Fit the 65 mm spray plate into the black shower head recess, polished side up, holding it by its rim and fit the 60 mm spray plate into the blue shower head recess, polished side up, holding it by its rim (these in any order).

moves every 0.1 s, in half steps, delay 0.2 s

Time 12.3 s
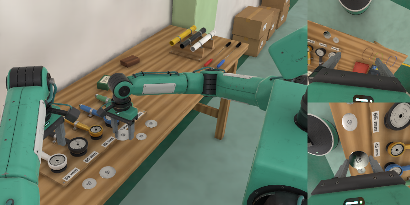C535 R466698481500600499416501554064e552660512 L433644391500600500460500408110e453608303

R401494490e415474443
R405498491e418470439
R412498491
R427498493
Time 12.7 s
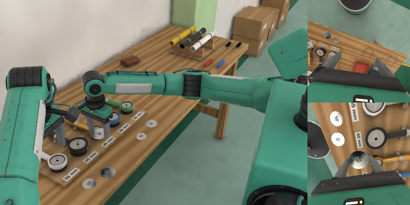C535 R444697479501600499416501554064e534654500 L433644391500600500460500408110e453608303

R440498495
R456498498
R470498496
R486498499
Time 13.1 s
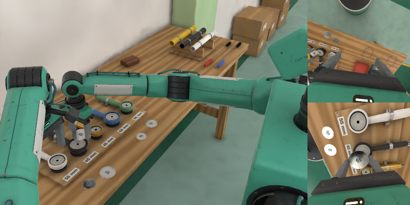C535 R430697478501600499416501554064e522649488 L433644391500600500460500408110e453608303

R497498500502500501500
hold
hold
hold
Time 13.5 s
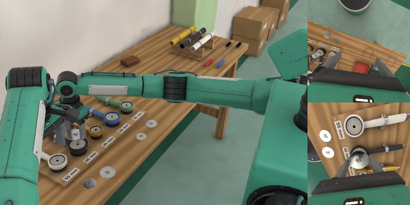C535 R428697478500600500416500554064e520649486 L433644391500600500460500408110e453608303

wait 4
R502522504
R502542507
R502546504
R503538500
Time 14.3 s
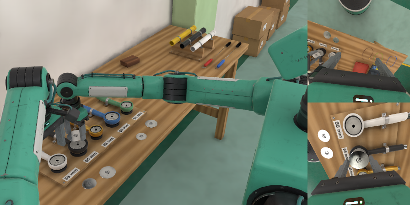C535 R428702478500600500416500554064e520651485 L433644391500600500460501408110e453608303

R503526500
R504516501
R504506501
R503502500
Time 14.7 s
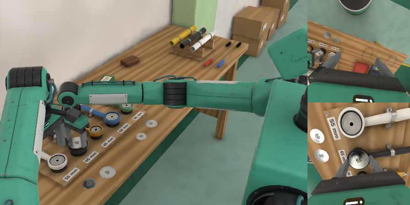C535 R427709479500600500416500554064e521654484 L433644391500600500460501408110e453608303

hold
hold
hold
R503500500
R503502500
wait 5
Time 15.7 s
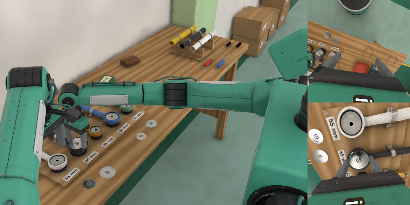C535 R427709479500600500416499554064e521654484 L433644391500600500460501408110e453608303

R504498501
R506496499
R506498499
hold
R503500500
R503502500
hold
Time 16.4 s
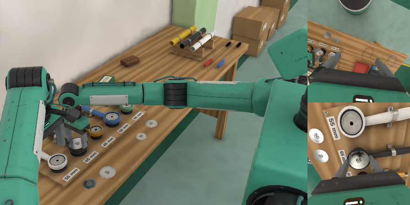C535 R428709479500600500416500554064e521654484 L433644391500600500460501408110e453608303

hold
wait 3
R503502500498500499510
R503502500498500499507
hold
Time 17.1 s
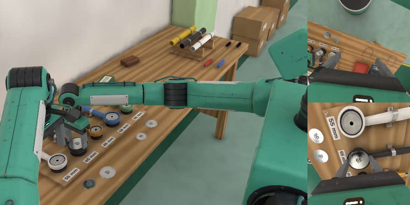C535 R428709479500600500416499554064e521654484 L433644391500600500460501408110e453608303

hold
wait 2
R507478498e496486502
R513456493e503482512
R538452472e517496529
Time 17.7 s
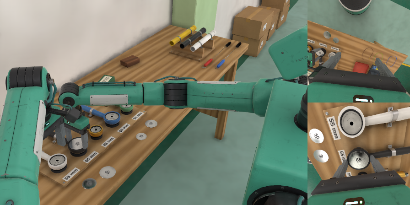C535 R428709478500600500416500554071e521653485 L433644391500600500460501408110e453608303

R564464449
R580480436
R583494431
R585514432
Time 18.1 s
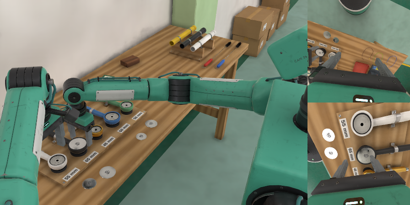C535 R435701473500600500416500554071e526654492 L433644391500600500460501408110e453608303

R578530437e534538515
R560550451e526536506
R540560466
R526558480
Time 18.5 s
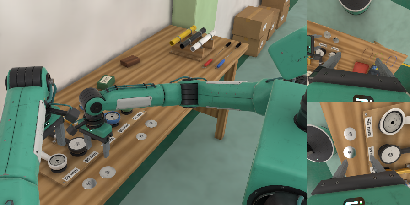C535 R452703458499600500416499554071e535662497 L433644391500600500460501408110e453608303

R517544488
R511524493
hold
hold
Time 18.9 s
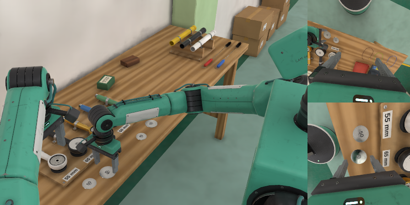C535 R458715453500600500416500554071e539669497 L433644391500600500460501408110e453608303

hold
hold
R502514504
R502526507
R502526504
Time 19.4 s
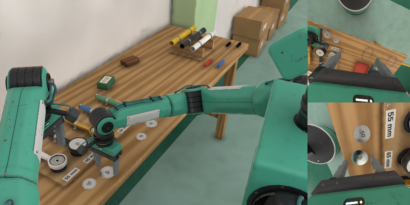C535 R458716453500600499416500554071e540670497 L433644391500600500460501408110e453608303

R502518501
hold
R503502500
hold
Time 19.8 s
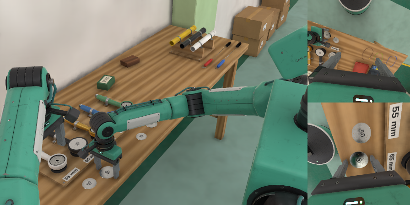C535 R459721454500600499416500554071e541672496 L433644391500600500460501408110e453608303

hold
R505502497501500498496
R509502495
R519502489500500500496
R528502484
